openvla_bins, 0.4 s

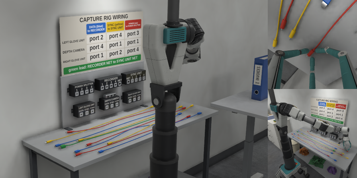R 261 85 2843, 20 90 38, -77 -9 63, 24, tips 0 -18 199, 16 9 199, -16 9 199. Base. Camera 843, 1 -97 -26

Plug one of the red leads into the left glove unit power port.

132 141 131 128 128 128 36 128 128 128 128 128 128 128 128 128 128 128 128
